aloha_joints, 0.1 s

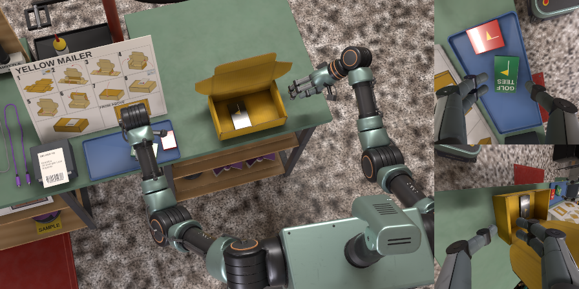R joints 44 -4 62 36 -103 -82, 620 -59 959, -4 62 -79, -5 79 62, 31, tips 0 -24 145, 12 24 147, -12 23 146. L joints 30 30 75 27 -106 -22, 544 453 900, 0 0 -100, -97 25 0, 62, tips 0 41 146, 12 -39 146, -12 -39 146. Torso joints 751. Base. Camera -72 378 2583, 33 -9 -94, -17 -99 4
[0.522, 0.518, 1.302, 0.466, -1.854, -0.392, 0.50, 0.000, 0.041, 0.146, 0.012, -0.039, 0.146, -0.012, -0.039, 0.146, 0.764, -0.067, 1.076, 0.636, -1.796, -1.425, 0.24, 0.000, -0.024, 0.145, 0.012, 0.024, 0.147, -0.012, 0.023, 0.146, 0.751, 0.000, 0.000, 0.000]

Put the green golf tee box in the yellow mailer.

[0.506, 0.502, 1.266, 0.449, -1.802, -0.404, 0.50, 0.000, 0.040, 0.145, 0.012, -0.039, 0.146, -0.012, -0.039, 0.146, 0.764, -0.067, 1.075, 0.636, -1.797, -1.425, 0.25, 0.000, -0.024, 0.145, 0.012, 0.023, 0.147, -0.012, 0.023, 0.146, 0.751, 0.000, 0.000, 0.000]
